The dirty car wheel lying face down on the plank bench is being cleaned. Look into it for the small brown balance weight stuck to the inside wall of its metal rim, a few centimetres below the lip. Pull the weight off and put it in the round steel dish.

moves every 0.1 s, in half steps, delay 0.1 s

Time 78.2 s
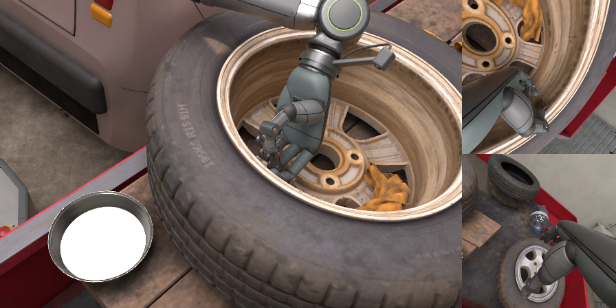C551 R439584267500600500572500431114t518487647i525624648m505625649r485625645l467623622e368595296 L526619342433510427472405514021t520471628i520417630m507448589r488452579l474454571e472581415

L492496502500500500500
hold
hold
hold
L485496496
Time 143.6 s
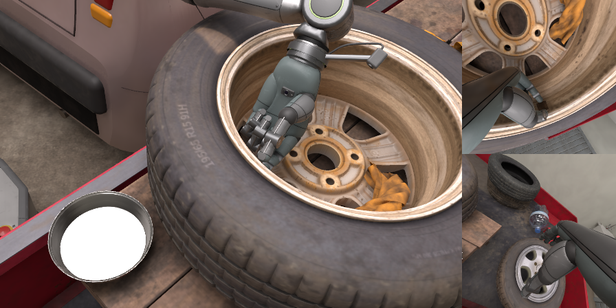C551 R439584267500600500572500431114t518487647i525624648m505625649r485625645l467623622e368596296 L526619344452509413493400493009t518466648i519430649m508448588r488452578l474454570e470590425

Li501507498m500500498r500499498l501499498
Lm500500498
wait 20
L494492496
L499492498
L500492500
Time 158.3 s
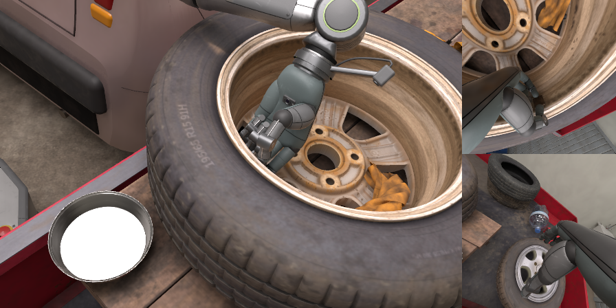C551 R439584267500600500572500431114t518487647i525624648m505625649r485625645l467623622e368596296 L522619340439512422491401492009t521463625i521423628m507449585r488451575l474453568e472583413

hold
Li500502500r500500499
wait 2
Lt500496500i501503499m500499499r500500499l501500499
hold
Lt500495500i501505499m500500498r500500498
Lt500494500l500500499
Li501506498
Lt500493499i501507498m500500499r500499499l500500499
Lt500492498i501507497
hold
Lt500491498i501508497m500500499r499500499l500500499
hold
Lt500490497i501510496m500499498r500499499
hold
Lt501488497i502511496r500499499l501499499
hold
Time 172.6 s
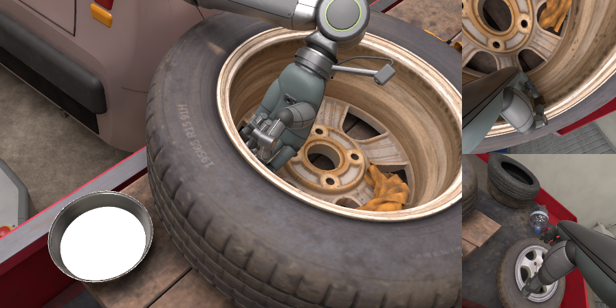C551 R439584266500600500572500431114t518487647i525624648m505625649r485625645l467623622e368596296 L523619341439512422491401492009t521462628i521424629m508448583r489451574l475452567e472582413

Lt500494498m500500497r499499497
Lt501493497i501506497m500499497r499499497l500499498
Li501507497m500499497l500499498
Lt501492496i501508497m500499497r500499497l500499498
L495496503l500499498
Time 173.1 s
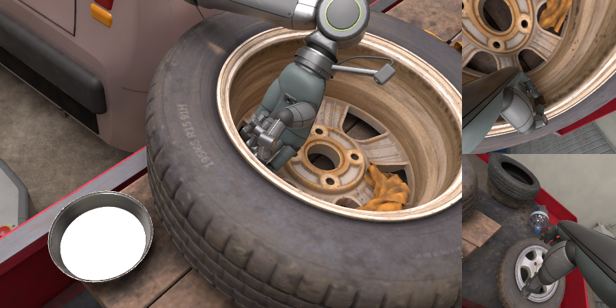C551 R439584267500600500572500431114t518487647i525624648m505625649r485625645l467623622e368596296 L523619341439512422491401492009t521462628i521424630m508447578r488450570l474451563e472582413

L497496503
L498494505t501491496m500500498r500499498l500499498
Lt501489495i502510496
L498496505i502511495
R498498501 Lt501488494i502512494l501501501
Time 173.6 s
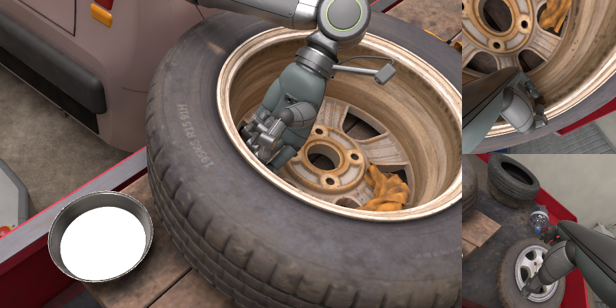C551 R439584266500600500572500431114t518487647i525624648m505625649r485625645l467623622e368596296 L523619341439512422491401492009t521462628i521424630m508447575r488449567l474450561e472581413

Lt501487493m500500501r500500501
Lt501486493i502513493m500500502
Lt502485492i503514493r500500501l501500501
hold
Lt502484492
Li503515492
L501494506t502482491i503516492
hold
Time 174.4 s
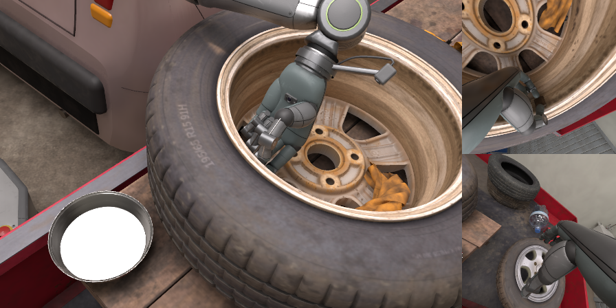C551 R439584267500600500572500431114t518487647i525624648m505625649r485625645l467623622e368595296 L523619341439512422491401492009t521462628i522424631m508447577r488449568l475451562e472580413

Lt502481490i502517491m500500499
Lt502480489i502519490r500500499l500500499
hold
Lt503479488i503520489m500500499
hold
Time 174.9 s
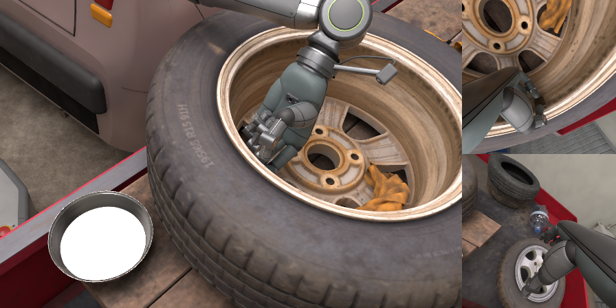C551 R439584266500600500572500431114t518487647i525624648m505625649r485625645l467623622e368595296 L524619341439512422491401492008t520462629i520424631m508447575r488450568l474451561e472580412

hold
L497496508500500500500t504478487i504520488r499499499
L500496509
hold
hold
hold
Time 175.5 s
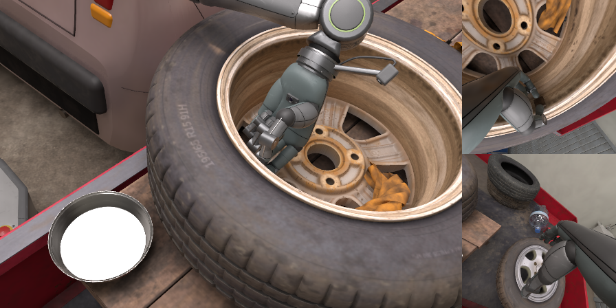C551 R439584266500600500572500431114t518487647i525624648m505625649r485625645l467623622e368595296 L524619341439511422491401492008t520462629i520424631m508447575r488449567l474451561e473579411

hold
hold
L501494511
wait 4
L501496513
hold
hold
hold
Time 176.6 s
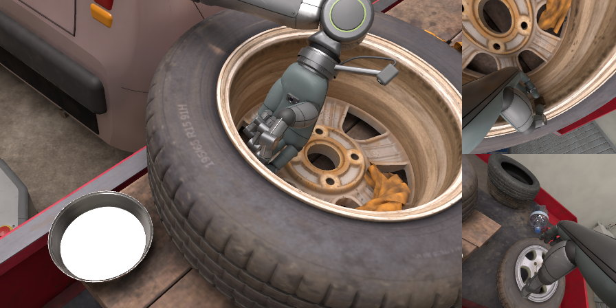C551 R439584266500600500572500431114t518487647i525624648m505625649r485625645l467623622e368595296 L524619341439511422492401492008t520461629i520424631m508447575r488449567l474451561e473578411

hold
L501494513
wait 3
L501496513
hold
L501494513
Lt501489495i501509497m500499499l500499499
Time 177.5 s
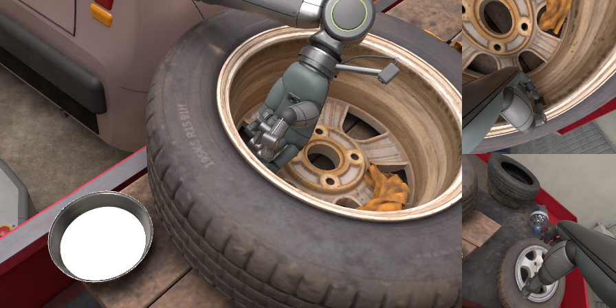C551 R439584267500600500572500431114t518487647i525624648m505625649r485625645l467623622e368595297 L525619343439512422491401492000t522450623i523436624m508447575r488449567l474451561e473576411

L491494500
L488494497t499508505i499496506m500502514r501503512l501503510
Lt499505504i499499505
Lt499500503i500501503r500502509
R500498504 Li501504501
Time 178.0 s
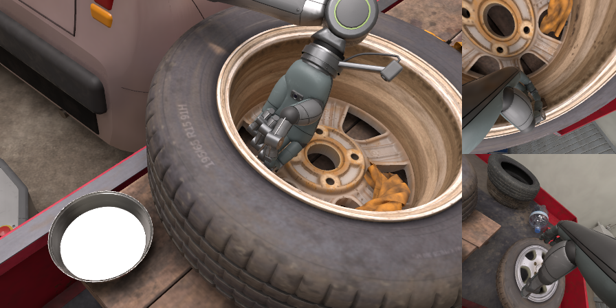C551 R439584266500600500572500431114t518487647i525624648m505625649r485625645l467623622e368596296 L525618342439512422491401492000t521454628i522435630m508449587r489452578l475453570e473576411

Lt500498499i500503499m500499500
R499498503 L493496503t502490494i502510494m500500497r500500498l500500498
Lm500500496r500500496l501499497
Lt500495498i500504498m500500496
Lt500499499i499501499m500500496r500500496l501499497
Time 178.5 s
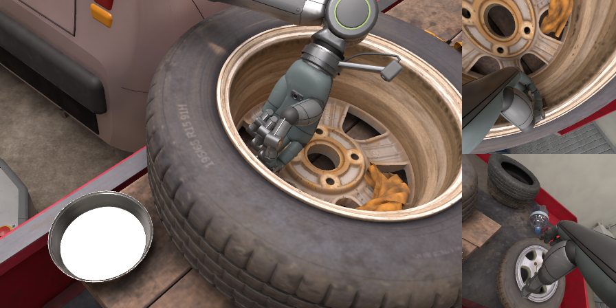C551 R439584267500600500572500431114t518487647i525624648m505625649r485625645l467623622e368596296 L526619343439512422492401492000t521451627i524438629m508449586r488452576l475453569e473576411

Lm500500496
L492494502498496501500t500502500i500498500m500500499
L489494501496488502500t499511502i498488501m500500503r500500502l500500502
L488494499496486500500t499516499i497481500m500500506r500499504l500501505
L487492500496490500500t499517501i497482500m500500506r500500505
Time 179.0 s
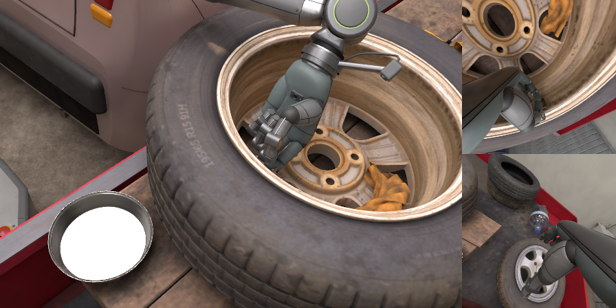C551 R439584266500600500572500431114t518487647i525624648m505625649r485625645l467623622e368596296 L525618342442511419492401492001t520458628i522430630m508449584r488452574l475452567e472582416

L488490497t500512501m500500503r500500503l500500502
L488490497498498501500t500506501l500500501
L489492496
L492494497t500500499
L493496499
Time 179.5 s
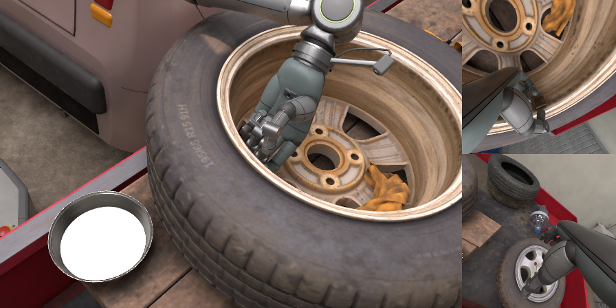C551 R439584266500600500572500431114t518487647i525624648m505625649r485625645l467623622e368596296 L524617341444510417492400494023t520473629i520416630m508449588r488452578l474453571e471586418

hold
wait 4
L497498499
hold
L496496500
hold
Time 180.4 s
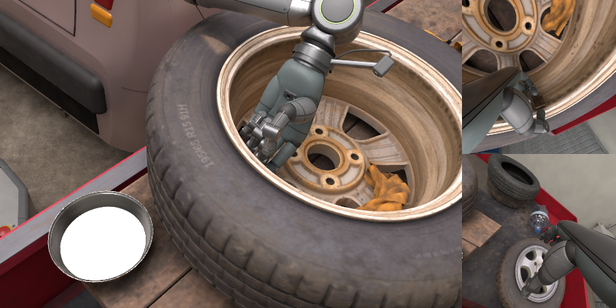C551 R439584267500600500572500431114t518487647i525624648m505625649r485625645l467623622e368596296 L524618341444509417493400494022t520472628i520416630m508449588r488452578l474453571e471585418

hold
hold
L489496496
L486496493
L486498493
hold
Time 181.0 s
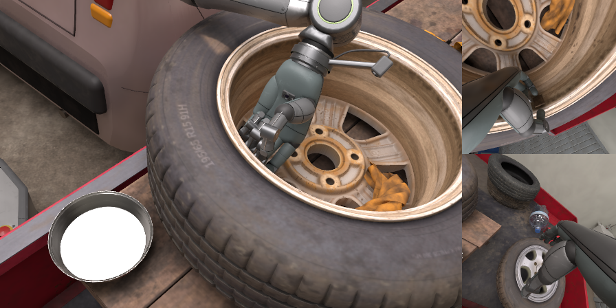C551 R439584267500600500572500431114t518487647i525624648m505625649r485625645l467623622e368596296 L523617340444509417493400494022t520472628i520416630m508449588r488452578l474453571e471587418

hold
L496496500
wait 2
Lt501497500i501504500
Lt501495500i501505500
Li501505500
